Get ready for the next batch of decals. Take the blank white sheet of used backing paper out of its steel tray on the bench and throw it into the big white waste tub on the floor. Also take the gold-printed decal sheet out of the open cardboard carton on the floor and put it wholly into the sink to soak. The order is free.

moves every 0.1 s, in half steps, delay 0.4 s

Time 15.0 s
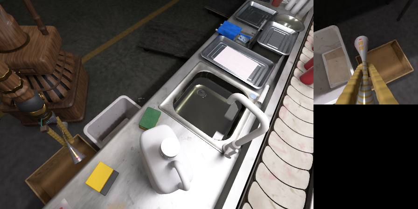C559 R398725316517596476419500441001

R556410541503494497500
R556410541503492500500
R554410542503492500500
R556410541503494497500
R557410543501494499500
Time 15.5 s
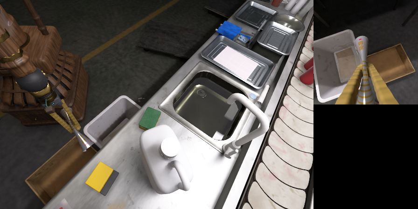C559 R412701327520596478423501436001

R558410544501494499500
R558408547501494499500
R557410545501494499500
R557410543501494499500
R557412543503494497500
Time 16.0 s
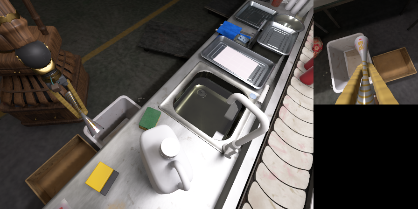C559 R426677338522596481427503431001

R554410542503492497500
R554410542503494497500
R557412540503494497500
R561416536503494497500
R568418534
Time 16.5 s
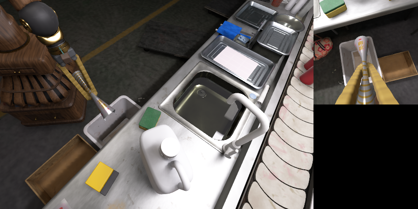C559 R441653350523596482431504428001

R576426530503496497500
R584432525502496496500
R593442517502494496500
R599452508500492497500
R605464503497494497500
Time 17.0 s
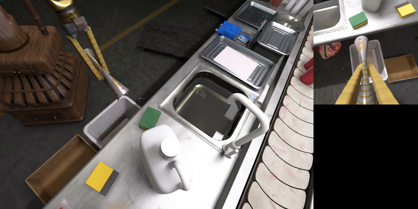C559 R458629360525596484434505425001

R609474496497494497500
R611484492497496497500
R609492484497496494500
R609498482
R611502480496498496500
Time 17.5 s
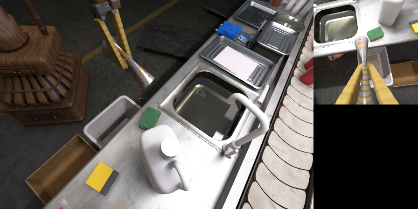C559 R485616364526595485438505422001

R609504479494498497500
R609504479494498494500
R609504479
R609504479496500496500
R609504479496500496500
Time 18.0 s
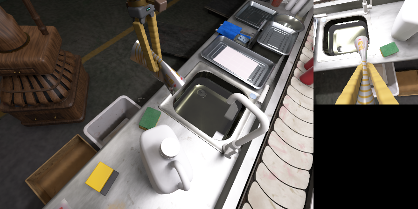C559 R515615359527595484440504420001

R611502477494500494500
R611502477494500494500
R609504479493500496500
R609508479493502496500
R605514480494502494500
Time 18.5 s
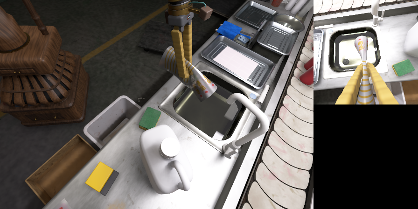C559 R544616354529594482440502420001

R590532481494502494500
R570554486
R544574491
R521584496
R507588499497500497500
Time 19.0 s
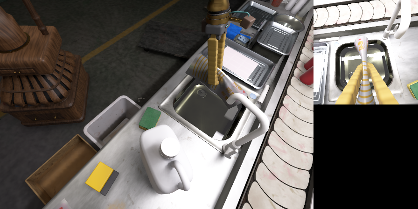C559 R573618349530593477439500421001

R500590500
R500588500
R500588500
R499584501
R497572500501500499540
